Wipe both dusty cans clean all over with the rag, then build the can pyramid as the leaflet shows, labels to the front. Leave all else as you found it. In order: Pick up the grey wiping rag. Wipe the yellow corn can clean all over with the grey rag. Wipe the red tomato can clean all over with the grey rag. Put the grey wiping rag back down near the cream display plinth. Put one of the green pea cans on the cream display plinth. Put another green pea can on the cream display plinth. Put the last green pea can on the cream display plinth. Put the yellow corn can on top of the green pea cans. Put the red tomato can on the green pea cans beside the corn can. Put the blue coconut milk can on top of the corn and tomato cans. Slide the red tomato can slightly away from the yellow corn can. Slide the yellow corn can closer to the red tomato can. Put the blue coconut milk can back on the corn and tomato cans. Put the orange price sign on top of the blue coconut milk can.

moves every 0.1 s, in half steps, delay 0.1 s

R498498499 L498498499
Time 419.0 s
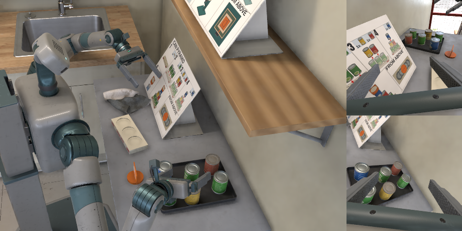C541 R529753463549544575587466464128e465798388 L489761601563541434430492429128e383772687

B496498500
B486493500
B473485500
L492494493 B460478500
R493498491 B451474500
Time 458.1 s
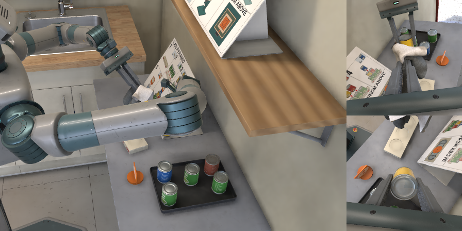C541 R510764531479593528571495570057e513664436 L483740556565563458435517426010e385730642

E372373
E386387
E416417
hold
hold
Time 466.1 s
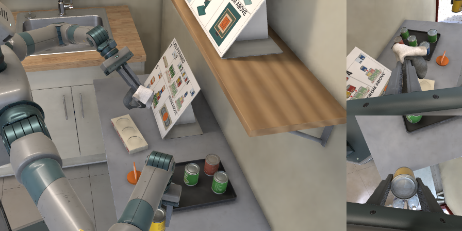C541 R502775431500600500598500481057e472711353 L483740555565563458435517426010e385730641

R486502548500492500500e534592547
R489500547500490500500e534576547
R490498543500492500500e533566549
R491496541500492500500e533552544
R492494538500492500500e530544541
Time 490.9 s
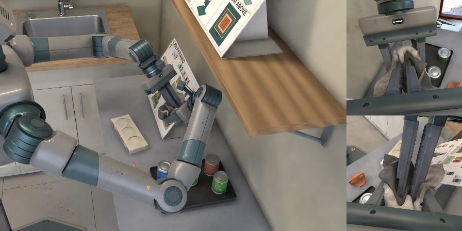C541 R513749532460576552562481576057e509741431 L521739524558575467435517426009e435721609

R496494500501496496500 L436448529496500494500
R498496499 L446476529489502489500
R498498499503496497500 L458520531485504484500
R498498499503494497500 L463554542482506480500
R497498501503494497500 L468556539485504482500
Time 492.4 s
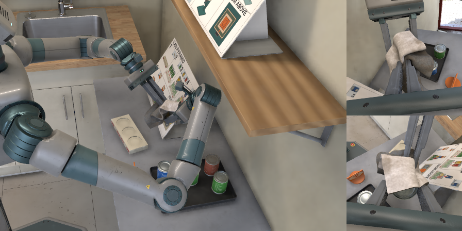C541 R513749532461576551558477578057e509741431 L508740534566563458436518425009e417734623

R496496500508486490500 L461570547484504481500
R495496502511480487500 L477540528491502490500
R494494504511478487500 L511468481506498507500
R496494500512478485500 L546402434521496523500
R500498496514478486500 L559386417526494529500
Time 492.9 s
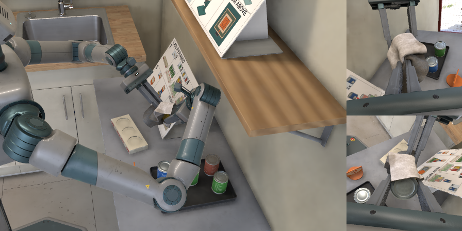C541 R513749532461577551548470582057e509741431 L506744537568559455436517425009e414737624

R500498496514476486500 L529446455514496514500
R496496499514476486500 L486524510496500494500e466526517
R492494504512476485500 L446590563481504476500
R490492509512478485500 L432610586474506471500
R492494505510478485500 L466552541489504485500
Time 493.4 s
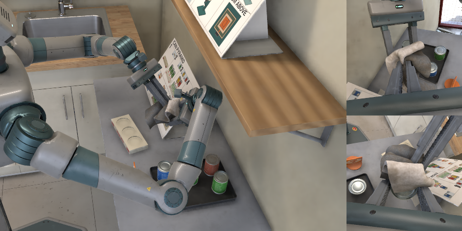C541 R513749531460576551532459585057e508741431 L508742535566562458436517425009e410738625

R496494499513476483500 L512474479504500506500
R500496494515472482500 L551406427521496523500
R503498493518468481500 L559390415526494529500
R500498496514474486500 L523456462511498511500
R493496502510484491500 L476538523493502489500
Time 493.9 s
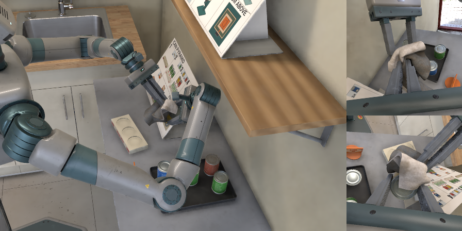C541 R514749531460576551511449585057e508741432 L511736530563567461436517425009e425726618

L444598571477506475500
L426608590474506471500
L403558594488504487500e336554578
L381496594506498507500
L398462573512498513500
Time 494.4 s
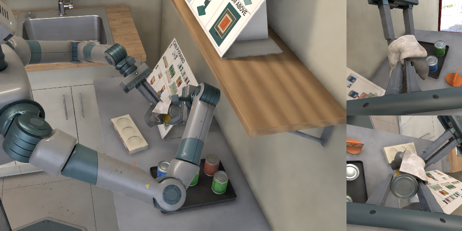C541 R512749533460576551505446584057e508742432 L500749544569555454436517425009e396742632

L432466545
L467484520506500507500
R500498500
hold
hold
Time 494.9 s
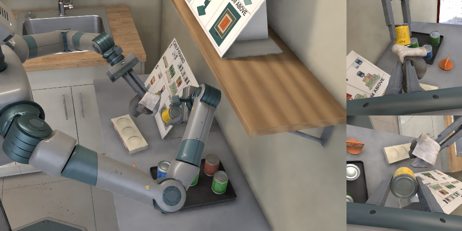C541 R513749532460576551505446584057e508742432 L489744551566562458436518425009e392735637

hold
hold
hold
hold
hold
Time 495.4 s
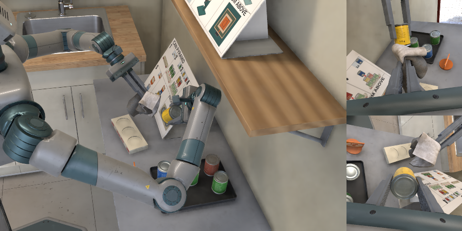C541 R513749532460576551505446584057e508742432 L489744551566562458436518425009e392735637

hold
hold
hold
hold
hold
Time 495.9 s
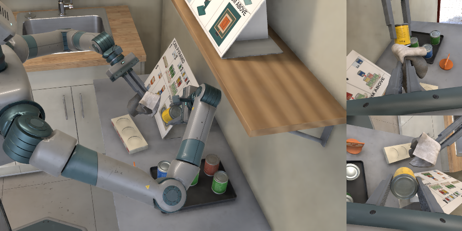C541 R513749532460576551505446584057e508742432 L489744551566562458436518425009e392735637

hold
hold
hold
hold
hold
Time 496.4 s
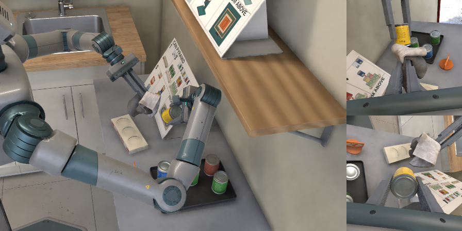C541 R513749532460576551505446584057e508742432 L489744551566562458436518425009e392735637

hold
hold
hold
hold
hold
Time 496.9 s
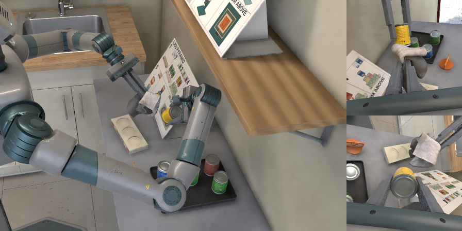C541 R513749532460576551505446584057e508742432 L489744551566562458436518425009e392735637

hold
hold
R494520500472534511500e511474493 L473484515499500502500
R490542498447568521500 L453470529
R486560497427598528500 L450470531
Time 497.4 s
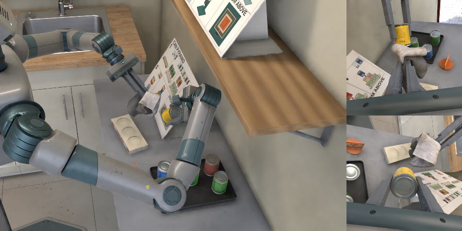C541 R513750532462578550513451586057e509739431 L488743552566562458436517425009e389734639

R484564498424612527500
R485566499428618522500
R490566498432622517500 L496496500
R489568496436628512500
R489568496440632505500e497510561
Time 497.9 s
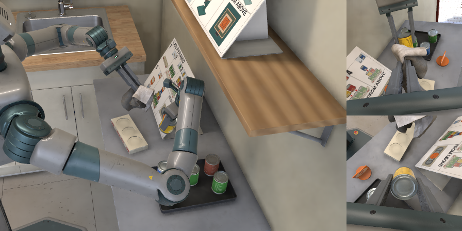C541 R510764532478593529578499563057e511736437 L483740556566562458436517425009e386732641

R487574495443638498500e490522567
R487584495448638491500
R488602498458622486500e487526553
R490618498469598486500e493510530
R493620497481564489500e504490508
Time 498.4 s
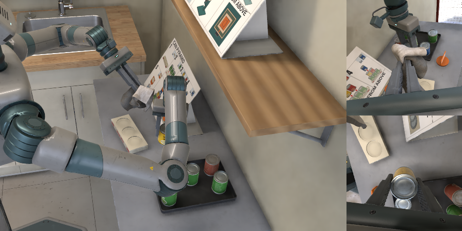C541 R508780531496600505598505479057e509741448 L483740556566562458436517425009e386732641

R496608494e504490495
R498586493e502500490
R500568496
R499546497
R498530499
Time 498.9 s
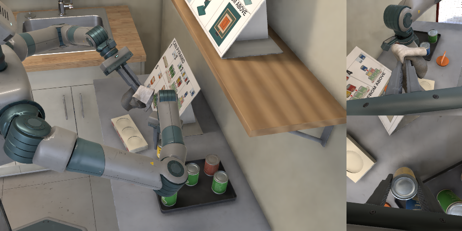C541 R508800531500600499591500459057e509741447 L483740555566562458436517425009e386732641

L498498499
R498506499500500500514
R498500499500500500513
hold
hold
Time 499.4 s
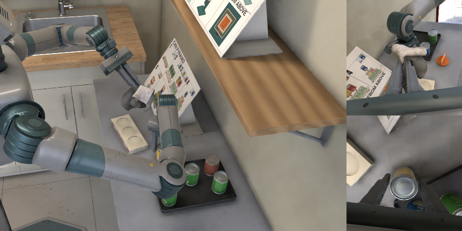C541 R508803531500600499591500458070e509742447 L483740556566562458436517425009e385732641

hold
hold
hold
hold
R500498496
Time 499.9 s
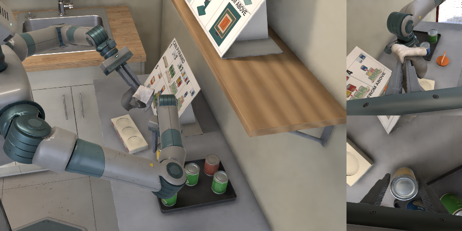C541 R508803531500600499591500458070e509742447 L483740556566562458436517425009e385732641

hold
hold
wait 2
R499476497502500501500 L480506518499498502500
R499452497 L463516537497496501500
R498416499503500499500 L442526559497492501500
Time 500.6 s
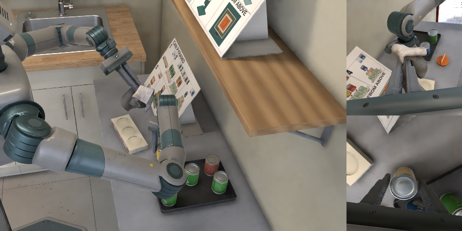C541 R508802531500600500591500459070e509741446 L482741557566563458436517425009e382732642

R503394499503502499512e522440504 L431532570496490500500
R525394490500508500500e527424495 L427534575496490500500
R556410480500518500500e530412483 L434530569496490500500
R591442468499526502500e524426475 L452522548
R617468462500534500500
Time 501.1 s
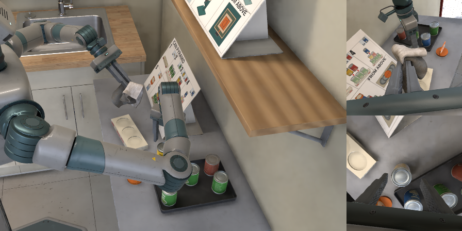C541 R513784530500600501589500454082e514727444 L469747570568561460441514421009e358731647

R631486457500538500500 L491504507
R638494456500540500500
R639496454500540500500
R636496455501540498500 L498498499
R631496457501538498500
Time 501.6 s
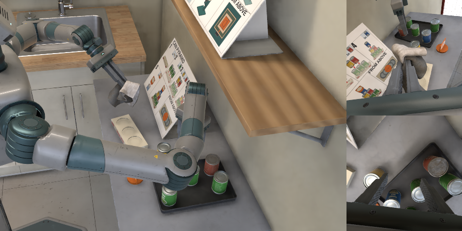C541 R538781522499600500574501433082e515722440 L467748572568561461442514420009e356731647

R621498462501536498500
R588498471501526498500
hold
hold
hold
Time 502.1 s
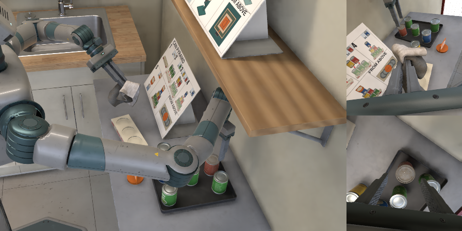C541 R557781516499600501560501420082e516720441 L467748573568561461442514420009e355730647

hold
hold
hold
hold
hold
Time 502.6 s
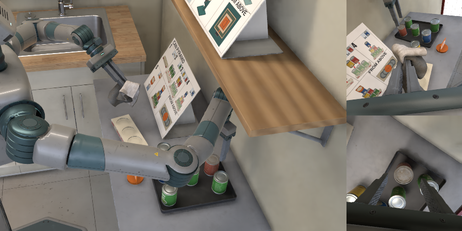C541 R557781516500600501560500420082e516720441 L467748573568561461442514420009e355730647

R497536501500500500492
R497570503498500499500
R497596501
R497596501
R499582497
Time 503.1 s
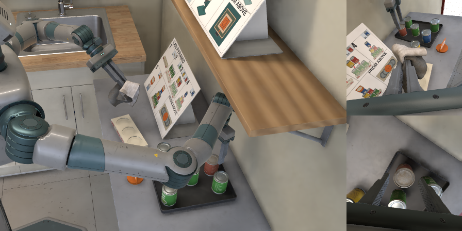C541 R557791517500600500560500420074e515725443 L467748573569561461442514420009e355730647

R497566497
R499540497
hold
R498506499
hold
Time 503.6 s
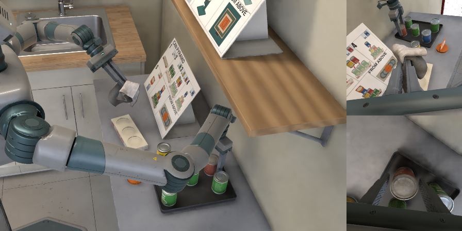C541 R557802516500600500560500420074e513729443 L467748573569561461442514420009e355730647

hold
hold
hold
hold
R498498499500500500460
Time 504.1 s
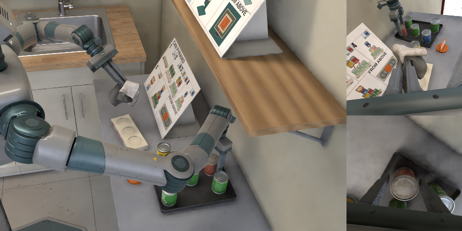C541 R557802516500600500560500420074e513729443 L467748573569561461442514420009e355730647

R498498499500500500460
R498498499500500500460
R498498499500500500490
R498492499500500500490
R498460499500500500490
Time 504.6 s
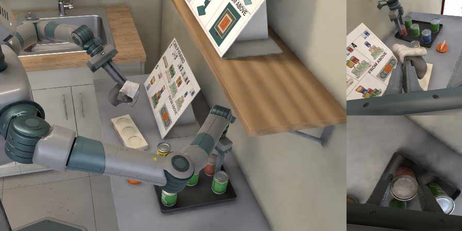C541 R557802516500600500560500420057e513729443 L467748573568561461442514420009e355730647

R498422499502500501500
R490380503504506501500
R475358510506518507500
R442366530511548515500 L497498497500498500500
R406386550515578527500
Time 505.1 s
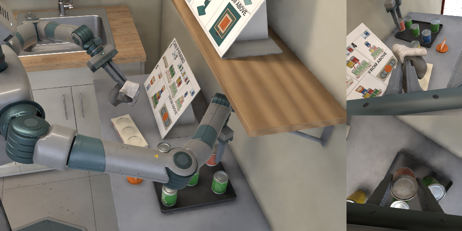C541 R554782518498600503553503415057e516721441 L467748572569561461442514420009e355730647

R379412568518600539500
R364430577517612547500
R359438580514616554500
R357442581508616559500
R354442582503616565500
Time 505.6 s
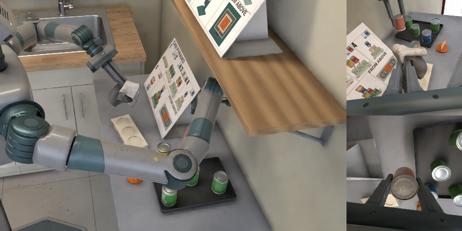C541 R530768533479595522481518403057e515725440 L467748572569561461442514420009e356731647

R351440583499614572500
R351440583493612576500
R355438580489606581500
R387452562491580565500
R428468537495548543500
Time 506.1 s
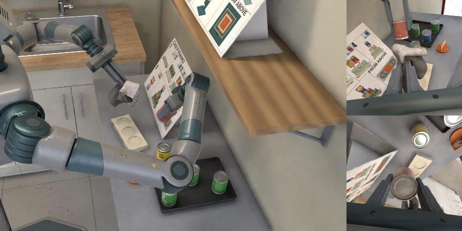C541 R503757548460581542419490442057e512732442 L467748572569561461442514420009e356731647

hold
hold
hold
hold
hold
R498498499501498498500 L527510480497500497500
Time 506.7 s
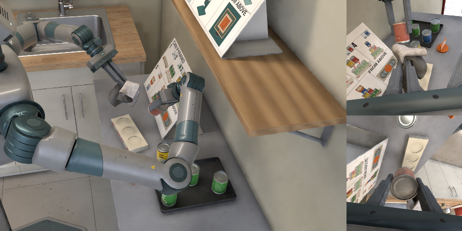C541 R499756551456578545416482449057e512734443 L467748572569561461442514420009e356731647

R498500499503496497500 L554524463495500492500e557542479
R500500500 L580536445493502489500
R500500500503496499500 L591540440492502488500
L591540440492500488500
L584532442493500491500
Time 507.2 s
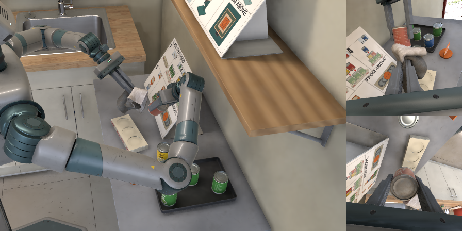C541 R499756551456578545416484448057e512734443 L479753565571556458442514420009e368741642

L573500442501498498500
R497496497497502501500 L564458443507496509500
R499496497491516507500 L565410435518496522500
R499496497485530518500 L570378426522494532500e723380451
R496496499482534521500 L548412445517496523500
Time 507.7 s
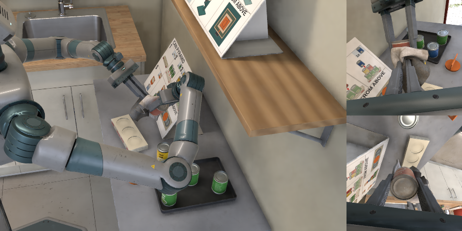C541 R500756551457579544415481451057e512733443 L493749554570560460442514419009e395739634

R494496500484530520500 L505488487503498503500
R493496502495512507500 L460570534487502482500
R491496507508486490500 L427616564476506467500
R493490508520466480500 L441588550482504478500
R494490504527454474500 L488510504499500497500
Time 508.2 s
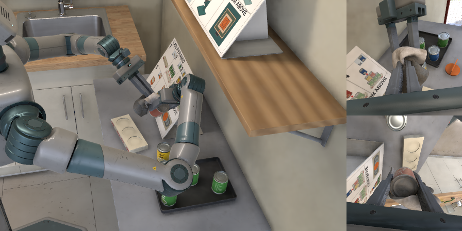C541 R499757551457578545412474460057e512733443 L492752555571557459442514419009e382745636

R498494499526454476500 L540430455515496518500e632432479
R502496494522462481500 L570384426524494532500
R500498494518468485500 L550418446519496524500
R494496498516472487500 L503492493503500503500
R489494502514474486500 L455570541487502482500
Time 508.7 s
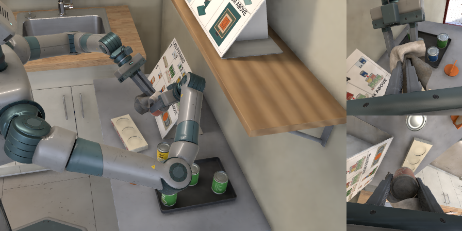C541 R500756550456578545424494436057e512734443 L499741549565567465442514420009e405732632

R489492507514476486500 L423616574476504467500
R489490507514476486500 L443584556483504477500
R495492502516476487500 L492510505499500497500
R499494497512482490500 L536440460513498516500
L557408438520496527500
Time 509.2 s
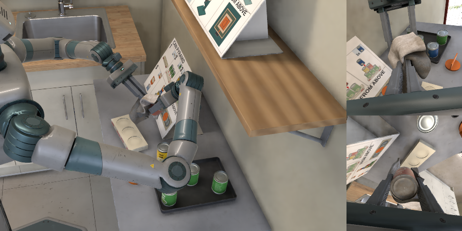C541 R499756552457579544435507425057e512734443 L491752557572556458442514419009e387744636

R502498494504494500500 L551412442522494527500e668394462
R494494500504496500500 L536428456520494527500
R490494503503496499500 L533464468516496521500
R490494503503496497500 L546508474
L558540475
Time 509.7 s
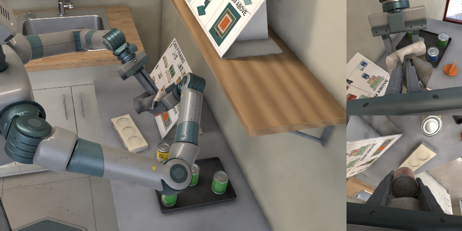C541 R499756551457578545438511422057e512734443 L500739547562572468442514420009e413727628

R498496499503496499500 L564556473
R500496500503496499500 L539538481
R498494499503494497500 L503504499
L468476518
R494492500501496496500 L449460528
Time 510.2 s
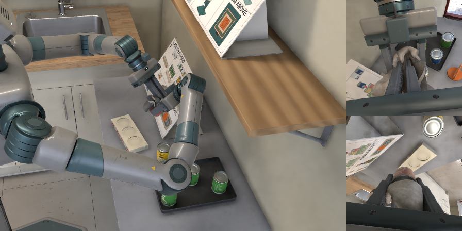C541 R500756551456578545441512420057e511735443 L508745544560573469442514420009e417730624

R496494499501496496500 L462470522
R499496497 L492496504
R501496498503496497500 L527524485
R501498496503496499500 L547542473
R499496497503496499500 L533530480
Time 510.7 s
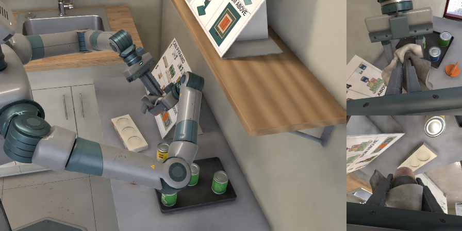C541 R499756551457578545443515419057e511735444 L506743546561573469442514420009e416730625

R496494499503496497500 L501502498
R494492500503494497500 L465468515
L438444522
R496496499503496497500 L435448527498500495500
R496496499503496497500 L446478525492502488500
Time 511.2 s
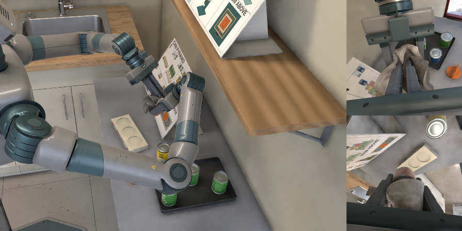C541 R499756551456578545446517418057e512734444 L504741546561573469442514420009e414728627

R498498499503496497500 L455520528487502482500
R498498499503494497500 L459554536483504477500
L464558534486504480500
R496492500503496499500 L474546524
hold
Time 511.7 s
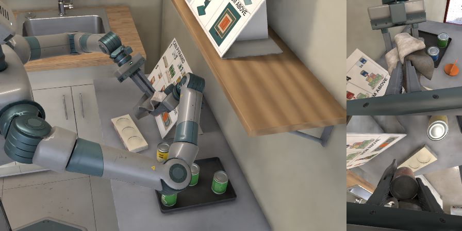C541 R499756551456578545448519416057e511735443 L495746552568563462442514419009e395739634

hold
L500504496
hold
R496494500
hold
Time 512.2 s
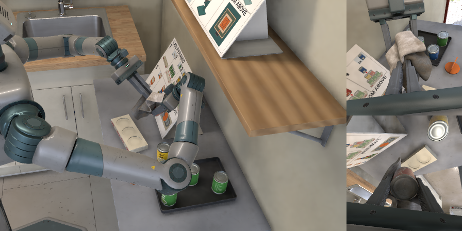C541 R500756551457578545449519416057e511735443 L494747553569561462442515420009e393740634

hold
hold
hold
hold
hold
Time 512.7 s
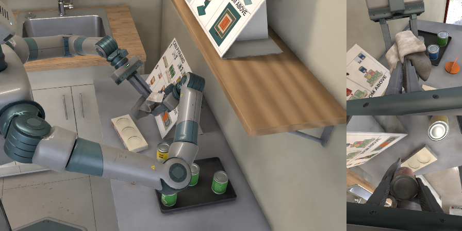C541 R499756551456578545449519416057e511735443 L494748553569561462442515420009e393740634

hold
hold
hold
hold
R496494500506492496500 L475542521492502488500
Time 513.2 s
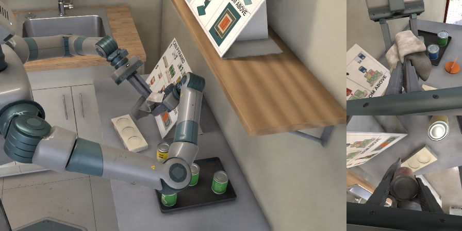C541 R500756551456578545449519416057e511735443 L494748553569561462442515420009e393740634

R496496500509486493500 L457570540486502480500
R496496500512480490500 L475540521493502491500e429532512
R493494502513478488500 L513468481505498508500e561472491
R496494499513476488500 L554402441517496523500e678406468
R501496496513476488500 L568384427523494530500e710380452
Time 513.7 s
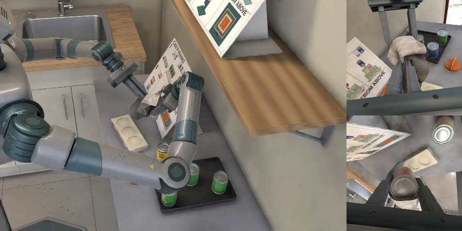C541 R499756551457579544461528412057e511735444 L493749555570560460442514419009e390742635

R500496496515476488500 L534444461512496515500
R494496498516476487500 L486522508496500494500
R491496501514478486500 L442592553481504476500
R490492505514476486500 L427614571478506468500
R492492505512476485500 L463554535491502484500
